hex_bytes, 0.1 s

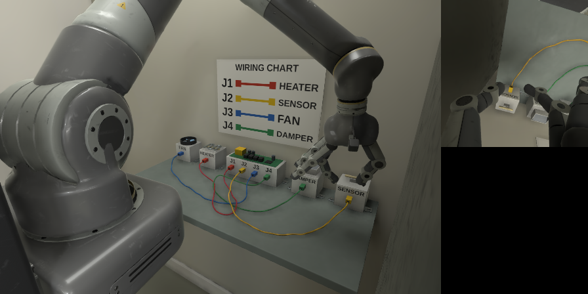R 314 305 581, 15 98 10, -91 9 41, 38, tips 0 -32 176, 30 124 158, 0 30 178, -30 123 159. Base. Camera 467, -1 35 94, 100 2 0

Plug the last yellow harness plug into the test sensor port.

8628087B7800800800BDE800800800800800800800800800800800800800800800
